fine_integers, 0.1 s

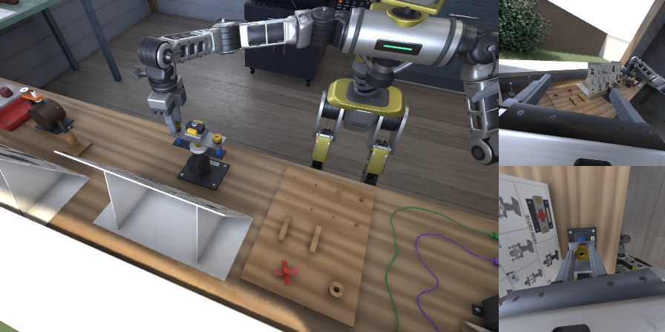R 452 -550 193, 0 0 -100, -100 -9 0, 26. L 404 177 364, 66 -75 -7, -74 -66 10, 110. Base. Camera 952 -175 716, -61 -19 -77, -30 95 0
45186,-54963,19260,23146,-21198,-13,2614,40415,17741,36408,17953,-7105,16016,11000,0,0,0

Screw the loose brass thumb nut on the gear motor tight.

45189,-54960,19267,17560,-26018,-24,2029,40421,17736,36405,17952,-7105,16015,11000,1,-1,0
